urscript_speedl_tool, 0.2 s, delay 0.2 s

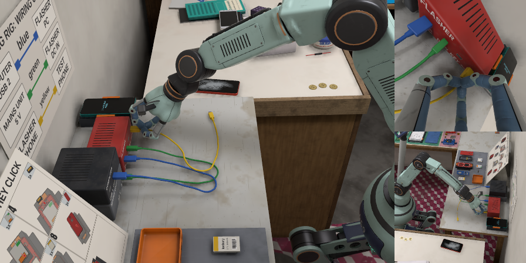R -179 705 790, -61 79 4, -24 -23 94, 0, tips 0 -6 133, 7 4 130, -7 7 133. Camera 1535, -3 67 74, 100 5 0

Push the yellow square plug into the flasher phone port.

speedl(in_tool([-0.016, -0.006, -0.008, 0.00, 0.00, 0.00]), a=5)
rq_move(247)
set_thumb([0.000, -0.015, 0.010])
set_index([0.009, 0.005, 0.005])
set_middle([-0.010, 0.010, 0.010])
